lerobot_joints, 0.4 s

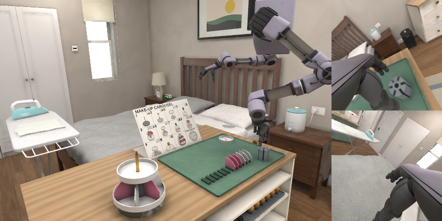R joints -23 54 126 19 -51 44, 438 -413 345, 19 1 -98, 98 -7 19, 96, tips 15 -12 123, 26 105 124, 5 106 125, -16 106 122, -40 102 103. L joints -55 2 125 38 -81 -113, 4 181 115, 1 -1 -100, 25 97 -1, 74, tips 15 -2 124, 25 -91 126, 5 -91 125, -11 -40 66, -27 -37 59. Torso joints 679. Base. Camera 28 1397 603, 38 -89 -26, -92 -39 -4
{"right_j1.pos": -22.7, "right_j2.pos": 54.2, "right_j3.pos": 126.1, "right_j4.pos": 18.9, "right_j5.pos": -50.8, "right_j6.pos": 43.9, "right_grip.pos": 100, "right_thumb_x.pos": 15.0, "right_thumb_y.pos": -12.1, "right_thumb_z.pos": 123.1, "right_index_x.pos": 25.9, "right_index_y.pos": 105.4, "right_index_z.pos": 124.4, "right_middle_x.pos": 5.0, "right_middle_y.pos": 106.3, "right_middle_z.pos": 125.3, "right_ring_x.pos": -16.1, "right_ring_y.pos": 106.2, "right_ring_z.pos": 121.7, "right_little_x.pos": -39.7, "right_little_y.pos": 102.0, "right_little_z.pos": 103.2, "left_j1.pos": -55.0, "left_j2.pos": 2.4, "left_j3.pos": 124.8, "left_j4.pos": 38.2, "left_j5.pos": -81.3, "left_j6.pos": -112.7, "left_grip.pos": 77, "left_thumb_x.pos": 15.0, "left_thumb_y.pos": -2.5, "left_thumb_z.pos": 124.4, "left_index_x.pos": 24.5, "left_index_y.pos": -91.2, "left_index_z.pos": 125.6, "left_middle_x.pos": 5.0, "left_middle_y.pos": -91.2, "left_middle_z.pos": 125.3, "left_ring_x.pos": -11.3, "left_ring_y.pos": -40.4, "left_ring_z.pos": 66.0, "left_little_x.pos": -27.0, "left_little_y.pos": -37.3, "left_little_z.pos": 59.4, "t1.pos": 679.0, "forward.pos": 0.0, "left.pos": 0.0, "turn_left.pos": 0.0}

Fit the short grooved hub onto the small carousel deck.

{"right_j1.pos": -22.8, "right_j2.pos": 54.3, "right_j3.pos": 126.1, "right_j4.pos": 19.0, "right_j5.pos": -50.7, "right_j6.pos": 43.9, "right_grip.pos": 100, "right_thumb_x.pos": 15.0, "right_thumb_y.pos": -12.0, "right_thumb_z.pos": 123.1, "right_index_x.pos": 25.9, "right_index_y.pos": 105.4, "right_index_z.pos": 124.4, "right_middle_x.pos": 5.0, "right_middle_y.pos": 106.3, "right_middle_z.pos": 125.3, "right_ring_x.pos": -16.1, "right_ring_y.pos": 106.2, "right_ring_z.pos": 121.8, "right_little_x.pos": -39.7, "right_little_y.pos": 102.0, "right_little_z.pos": 103.2, "left_j1.pos": -55.0, "left_j2.pos": 0.8, "left_j3.pos": 122.4, "left_j4.pos": 37.0, "left_j5.pos": -80.4, "left_j6.pos": -114.8, "left_grip.pos": 77, "left_thumb_x.pos": 15.1, "left_thumb_y.pos": -2.5, "left_thumb_z.pos": 124.4, "left_index_x.pos": 24.6, "left_index_y.pos": -91.4, "left_index_z.pos": 125.6, "left_middle_x.pos": 5.0, "left_middle_y.pos": -91.1, "left_middle_z.pos": 125.3, "left_ring_x.pos": -11.4, "left_ring_y.pos": -40.4, "left_ring_z.pos": 65.5, "left_little_x.pos": -27.3, "left_little_y.pos": -37.5, "left_little_z.pos": 59.1, "t1.pos": 679.0, "forward.pos": 0.1, "left.pos": 0.1, "turn_left.pos": 0.0}
